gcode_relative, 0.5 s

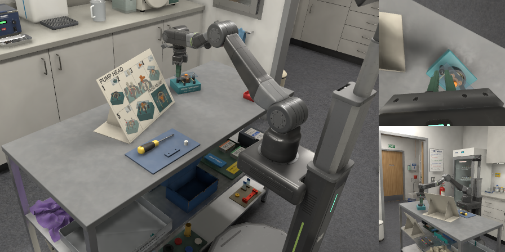R 786 -91 96, 0 0 -100, 56 -83 0, 14. Base. Camera -496 1096 901, 59 -60 -54, -68 -73 6

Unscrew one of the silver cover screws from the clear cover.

G91 G1 X0.3 Y-0.5 Z0.1 A0.0 B0.3 C-1.7 S0.0
